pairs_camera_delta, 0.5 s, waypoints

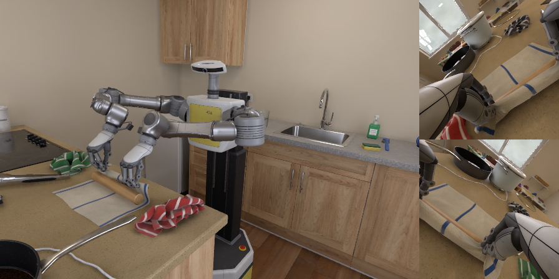R -442 114 1034, 1 94 34, -61 27 -75, 0, tips 18 46 135, 27 56 136, 6 53 135, -11 51 132. L -276 157 914, 1 94 34, 61 -27 74, 0, tips 18 -45 132, 24 -59 135, 7 -60 135, -11 -55 132. Base. Camera 1400, 4 -96 -28

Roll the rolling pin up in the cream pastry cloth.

R: position x=-11 y=+4 z=-13 rotation rx=+1.3 ry=+0.3 rz=-0.8 thumb thumb_x=+5 thumb_y=+40 thumb_z=-23 index index_x=-9 index_y=-26 index_z=-13 middle middle_x=+0 middle_y=-10 middle_z=-5 ring ring_x=+0 ring_y=+0 ring_z=+0 | L: position x=-11 y=+4 z=-17 rotation rx=+1.4 ry=+0.3 rz=-0.9 thumb thumb_x=+0 thumb_y=-8 thumb_z=-3 index index_x=-1 index_y=+7 index_z=-2 middle middle_x=+0 middle_y=+4 middle_z=-2 ring ring_x=+0 ring_y=+0 ring_z=+0 | base forward=+0 left=+0 turn_left=+0.0
